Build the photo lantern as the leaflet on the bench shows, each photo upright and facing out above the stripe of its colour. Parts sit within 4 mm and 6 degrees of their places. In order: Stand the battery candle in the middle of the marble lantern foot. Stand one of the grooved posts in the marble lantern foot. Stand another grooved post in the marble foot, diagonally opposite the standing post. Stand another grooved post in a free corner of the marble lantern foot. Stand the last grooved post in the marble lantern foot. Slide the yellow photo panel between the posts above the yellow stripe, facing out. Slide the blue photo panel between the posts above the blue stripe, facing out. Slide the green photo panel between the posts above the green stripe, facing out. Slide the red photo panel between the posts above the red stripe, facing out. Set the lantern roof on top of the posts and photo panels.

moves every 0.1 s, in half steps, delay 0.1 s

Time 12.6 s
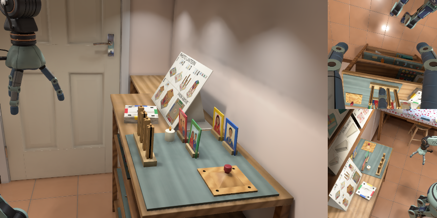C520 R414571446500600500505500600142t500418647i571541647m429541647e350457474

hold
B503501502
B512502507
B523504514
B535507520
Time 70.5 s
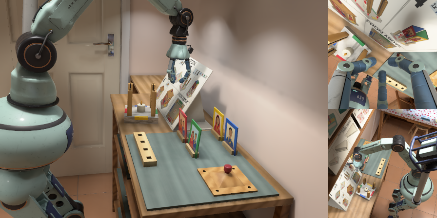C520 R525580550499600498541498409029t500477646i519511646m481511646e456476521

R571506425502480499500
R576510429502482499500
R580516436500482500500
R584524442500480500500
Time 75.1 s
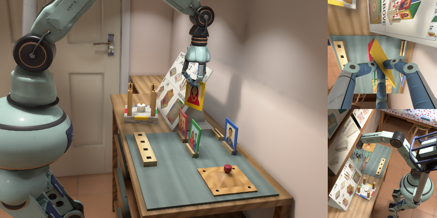C520 R534575530500600500598500480001t500490643i509505643m494501642e455474512

R418476535498462501500
R419476537501464502500
R422476537501464502500
R423478539499462503500
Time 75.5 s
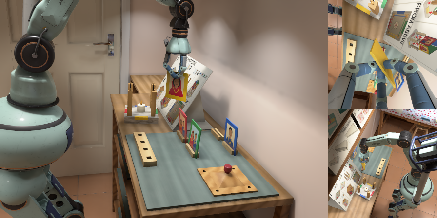C520 R516570538501600500600499508001t500490643i509505643m494501642e441466512

R423484543499462503500
R426490547501464502500
R430496546501466502500
R434502549501466502500
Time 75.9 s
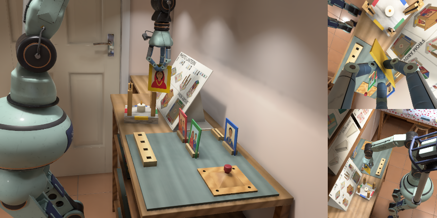C520 R499567548501600500593499536001t500490643i509505643m494501642e431461512

R443504545501470502500i485491491m513498493
R456506535499476503500
R469506526501482502500
R480504517500490500500
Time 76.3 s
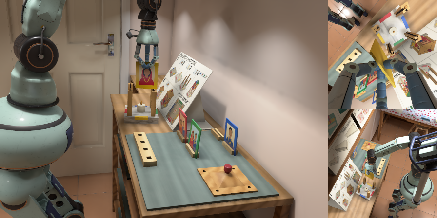C520 R488568556500600499584500555001t500490643i509504644m494501642e428460513

R491502508500496500500
R497500502501498502500
R500500500
hold
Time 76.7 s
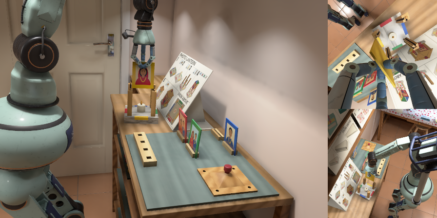C520 R486568558500600500582500558001t500490643i509504644m494501642e428460513

hold
R500504500503500498500
R499508498505500497500
R499508498
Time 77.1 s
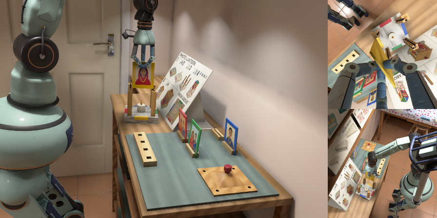C520 R486569558501600502582498558001t500490643i509504644m494501642e427460512

R500508500
R500514500t500507497i485491490m514499493
R500520500
R500516500
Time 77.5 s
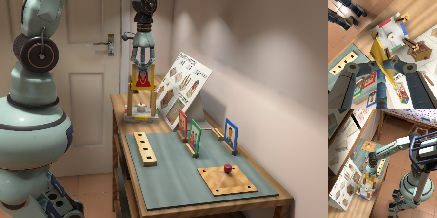C520 R486572558501600502582498558001t500490643i509504644m494501642e428461513

R500508500
R500504500
hold
hold
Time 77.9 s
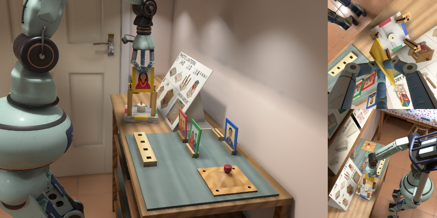C520 R486573558501600502582498558001t500490643i509504644m494501643e429461514

hold
R498514501
R498528501
R498544501
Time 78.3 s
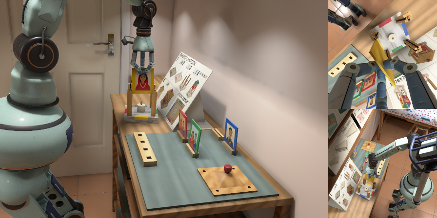C520 R486577558501600502582498558001t500490643i509504644m494501643e430461515

R499554498
R499562498
R498566501
R498564501
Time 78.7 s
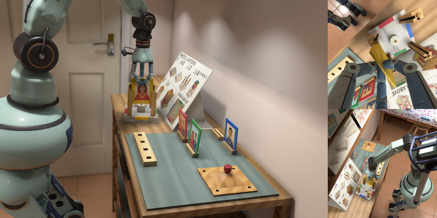C520 R485590558501600502582498558001t500490643i509504644m494501643e437465520

R500558500
R500544500
R500528500
R499514498
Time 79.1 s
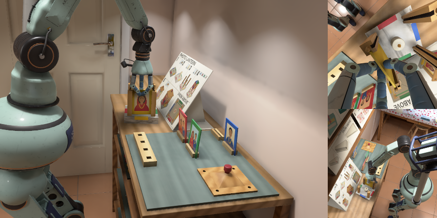C520 R486600558501600502582498558001t500490643i509504644m494501643e443469524

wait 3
Rt500504498i492495495m507500496
Rt500499500i499500500m501500500
Rt500498500i502501500m498501500
Rt500498500m498501500
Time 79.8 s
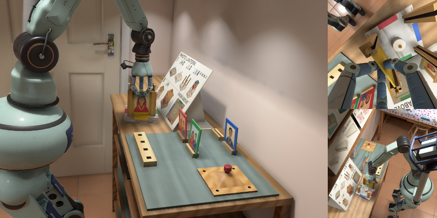C520 R485600558501600502582498558003t500489643i510506644m493501643e443469524

hold
Rt500499500
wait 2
R501488502
R501474502
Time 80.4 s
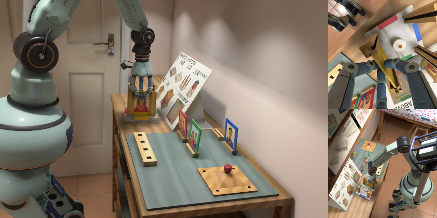C520 R485600558501600502582498558007t500487643i511506644m492502643e442469523

R500460500
R505452497t500499500i501500500
R522452486500502500500m498502500
R541456474500506500500t500496501i504502501m494505502
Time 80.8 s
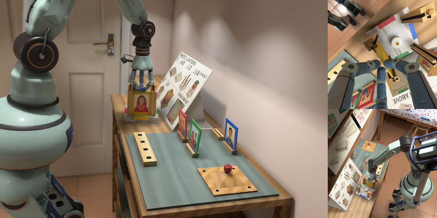C520 R486591557502600502582497558007t500487643i512506644m491502643e438465519

R560466460500508500500t500495502i504503502m493506503
R578474448500510500500t500494503i505504502m493506503
R587486443500510500500m495504502
R587496443499510498500t500496501i503502501m496503501
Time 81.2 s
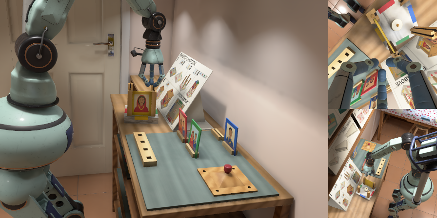C520 R501584548501600503585497552021t500481646i516509646m484509646e442466515

R587504443498510497500
R585508444498510497500t500497500i502502500m498502500
R585514444499512498500i502501500m498501500
R585518444501512497500i502501500
